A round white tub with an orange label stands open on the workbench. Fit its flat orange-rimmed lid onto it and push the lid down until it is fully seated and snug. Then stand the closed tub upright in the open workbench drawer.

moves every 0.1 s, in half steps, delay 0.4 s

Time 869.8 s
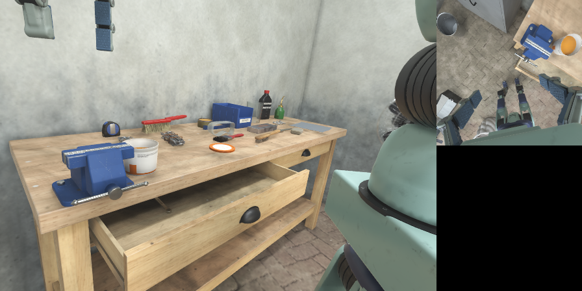C516 R454492340499600500502500600138e539411320

hold
R505502510501502501500
R510504525502506504500
R519508547502510507500
R528512567503510508500
R535514581503510508500
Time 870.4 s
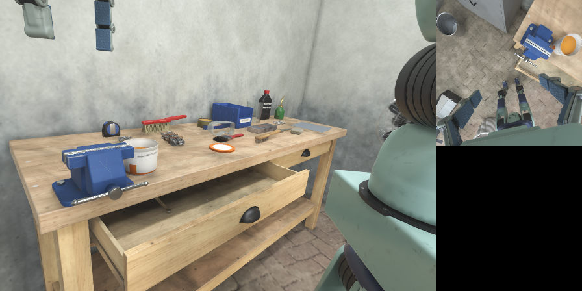C516 R454492340499600501502499600138e539411320

R538516589503512508500
R540520596505514510500
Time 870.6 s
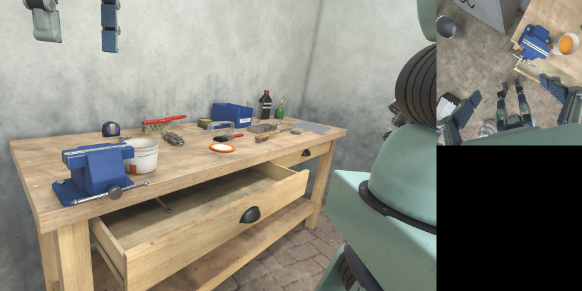C516 R456493345497600502506499600138e541410321

R538520595505512510500
R540518596505512510500
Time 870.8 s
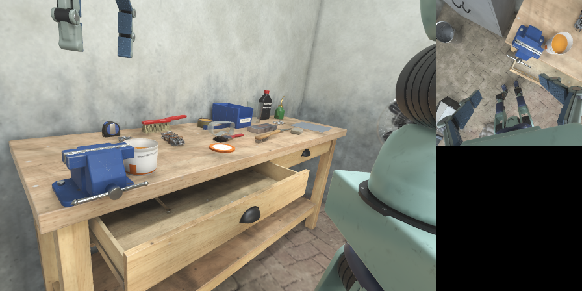C516 R459495353493600503510498600138e545409322

R540518596505514510500
R541520594505516510500
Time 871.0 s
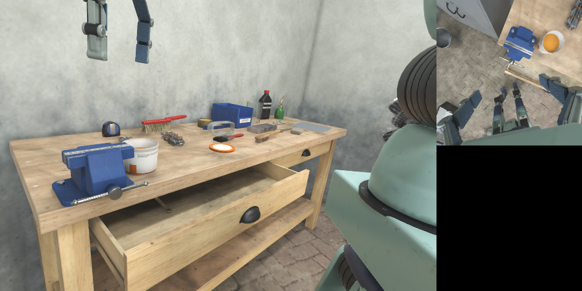C516 R463496361491600504513497599138e546409322

R540522593506516511500
R538524595506516511500
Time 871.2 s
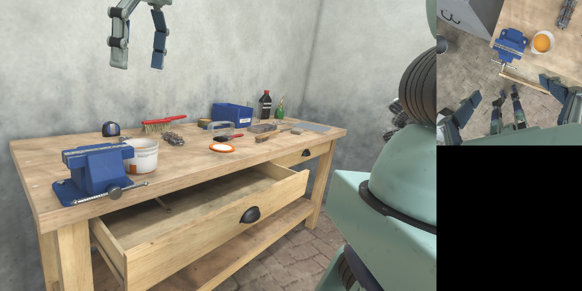C516 R467498371487599506518496598138e548409324

R538522595506516511500
R540522596506516511500
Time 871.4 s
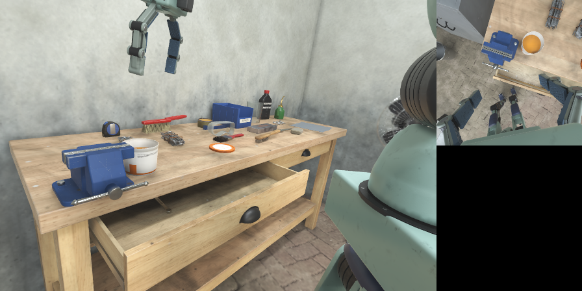C516 R472501385483598509525496597138e550408326

R540524596506516511500
R538524592506516511500
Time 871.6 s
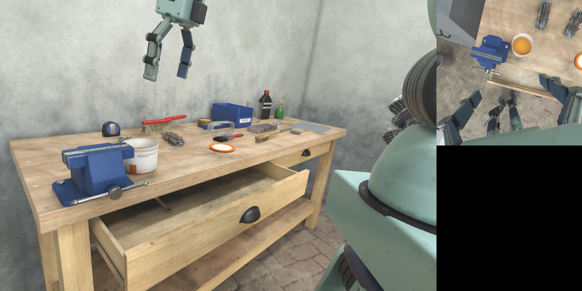C516 R476503392481597511530495595138e550409327

R538526595506516511500
R538526595506516511500
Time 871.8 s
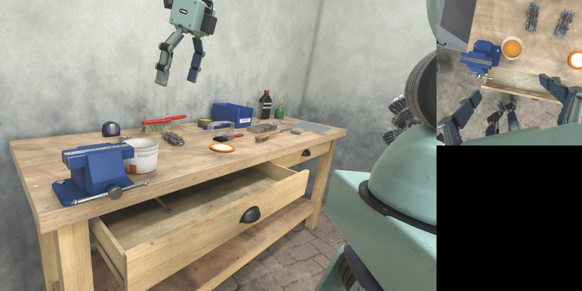C516 R480505403477596514536495593138e550409330

R538528592506516511500
R540530593506516511500
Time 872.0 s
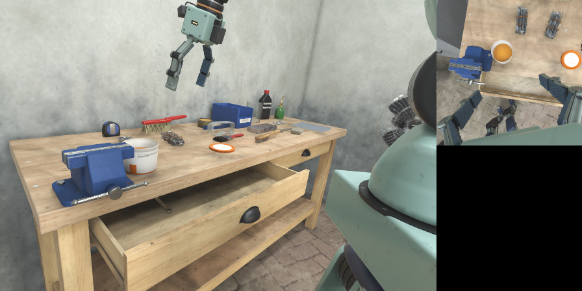C516 R484508413474595517541495591138e549410333

R538530595506514511500
R537532593506514511500
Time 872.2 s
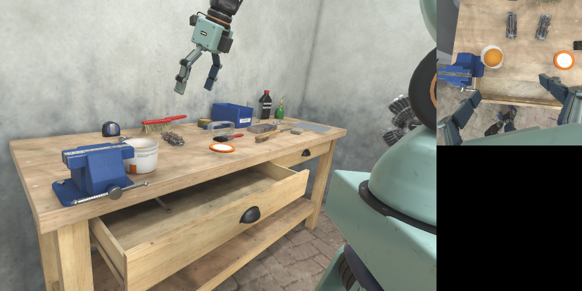C516 R488511423472594520547495588138e548411337

R537534590506514511500
R536534588505514510500
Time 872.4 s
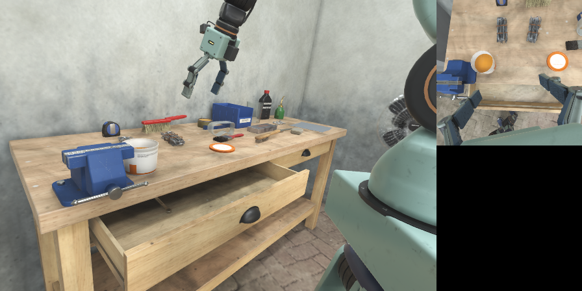C516 R493514434469592524552495585138e547413343

R537538590505514510500
R535540589506512508500
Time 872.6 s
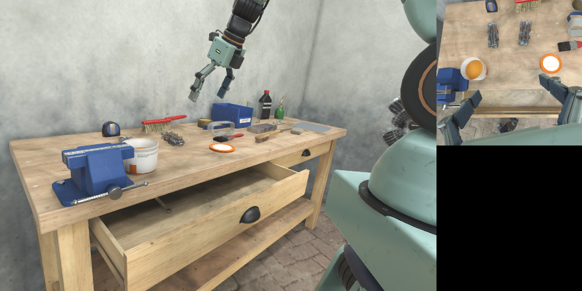C516 R497518444467590527556496582138e546416349

R534544588506512508500
R532548586506512508500
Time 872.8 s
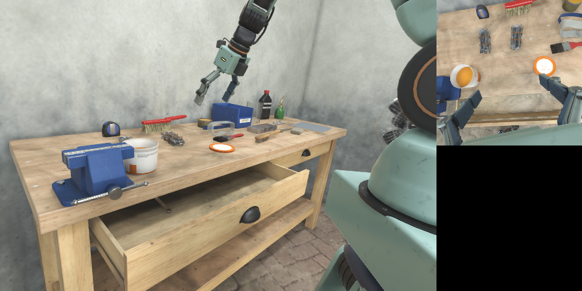C516 R501521454465589530561497579138e546419356

R532552583505510507500
R532560581503508506500
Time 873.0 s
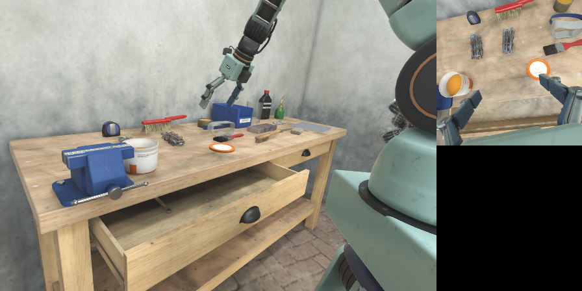C516 R506527466463587534565498576138e548426367

R526566575503506506500
R520570561
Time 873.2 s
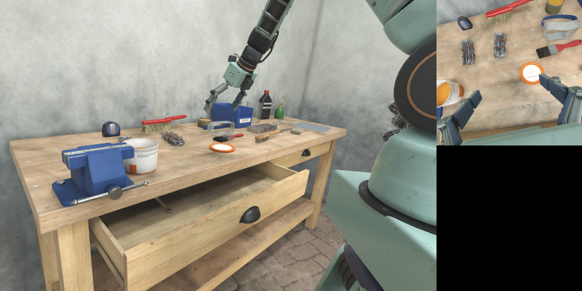C516 R509530473463585536568499573138e548428370

R515570546
R507562531
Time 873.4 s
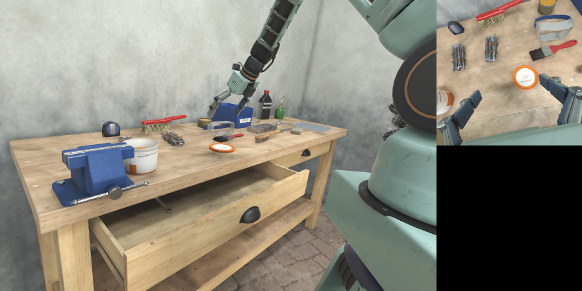C516 R513536483462584538570500571138e550435377

R499548516
R499526504
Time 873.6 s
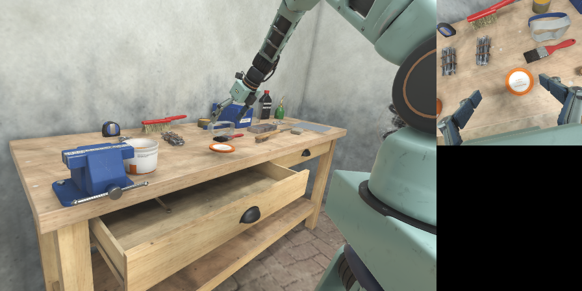C516 R516544491461583539572501570138e551443385

R500508500
hold
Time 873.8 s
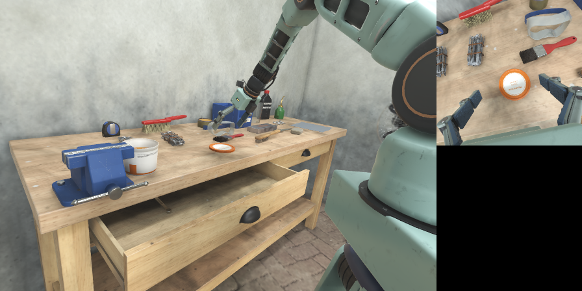C516 R517551495461583539572501570138e553450390

hold
hold
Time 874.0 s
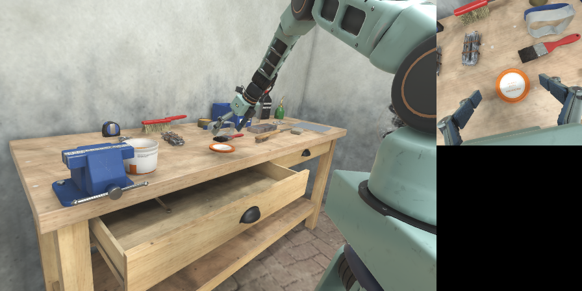C516 R517556496461583540572500570138e553454393

R497502500
R493514505
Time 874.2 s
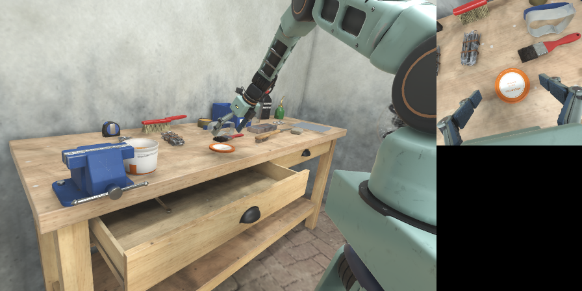C516 R517556496461583540572500570138e553455393

R489528512
R485544519
R485554519
R489550512
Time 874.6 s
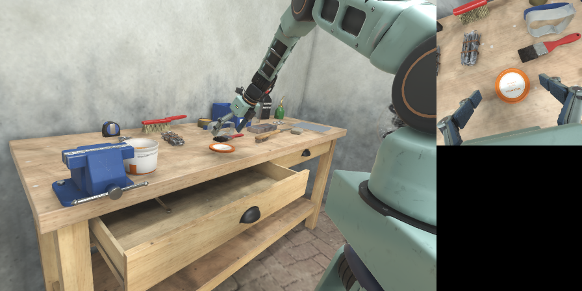C516 R517556496461583540572500570138e553455393

R493538507
R497524503
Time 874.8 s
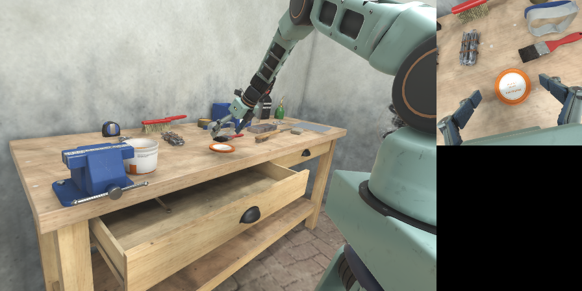C516 R516559498461583540572500570138e552458394

R500514500
R500508500
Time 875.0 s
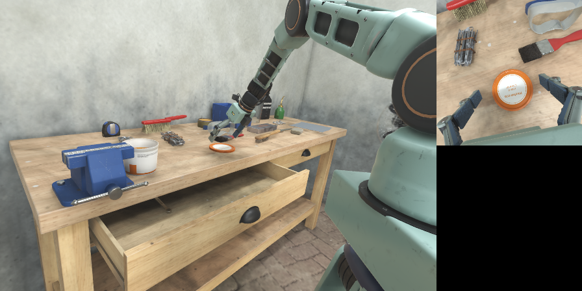C516 R514565500461583540572500570138e551464396

hold
R500500500
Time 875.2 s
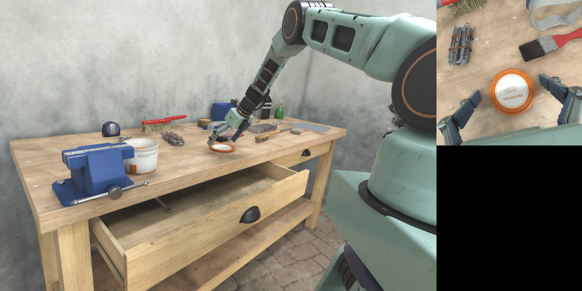C516 R513570501461583540572500570138e551468398

R501498499500500500476
hold
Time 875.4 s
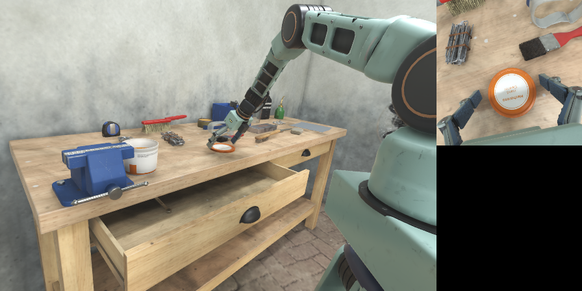C516 R513571501461583540572500570138e551469398

hold
hold
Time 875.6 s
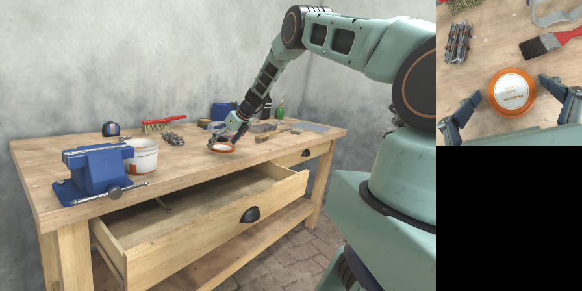C516 R513572501461583540572500570138e551469398

hold
R500500500500500500494
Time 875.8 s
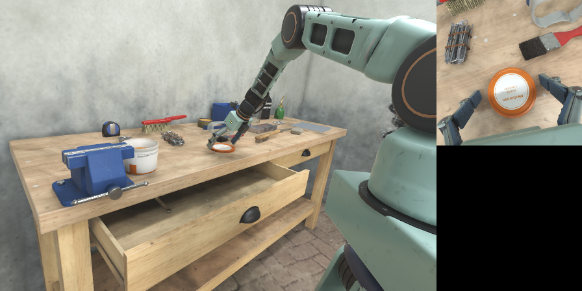C516 R513572501461583540572500570137e551469398

hold
hold
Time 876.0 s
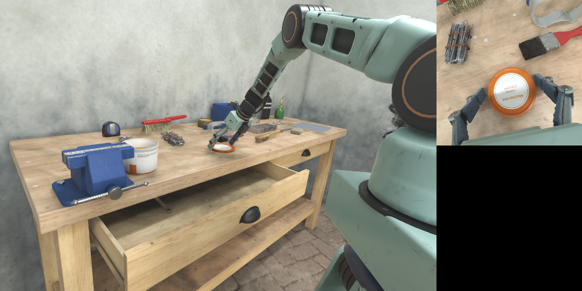C516 R513572501461583540572500570117e551469398

R490490491
R478478477
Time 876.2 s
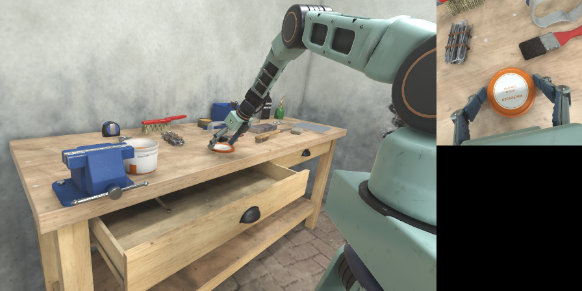C516 R513572501461583540572500570117e551469398

R464460462500498500500
R455450448500494500500
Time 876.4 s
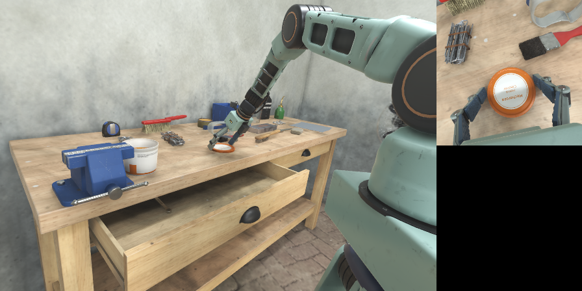C516 R513572501461583540572500570117e551469398

R445440439499488499500e476434461
R440438435499482499500e477438460
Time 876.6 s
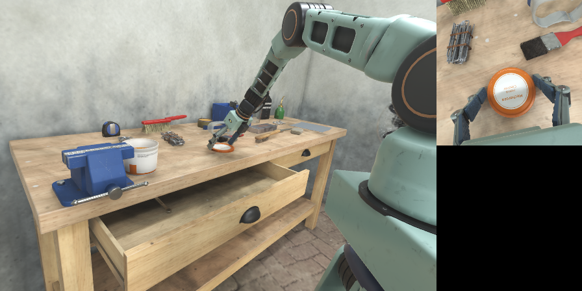C516 R511569498461583540572500570117e551465397

R440438435499476499500e486444462
R439438431499472501500e493448464
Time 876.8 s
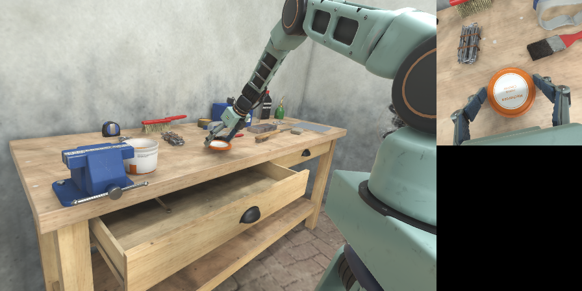C516 R506564493460583540571500571117e549458393

R439442431499472501500
R436446428499472501500
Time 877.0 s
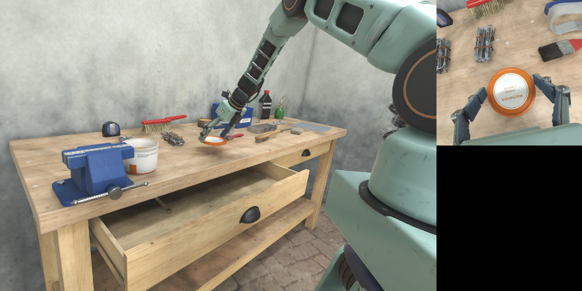C516 R501559488459583538567500574117e548454391

R433452428499472499500
R434458427499470499500
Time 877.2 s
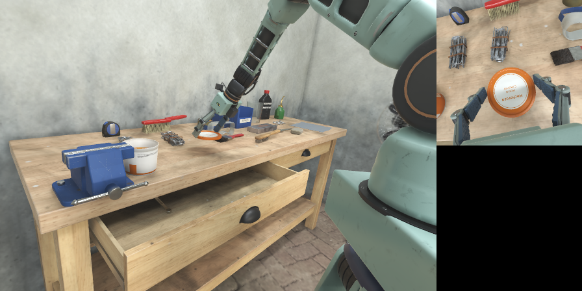C516 R495552480456583534560499580117e546448387

R431464424499470501500
R430468422499472501500
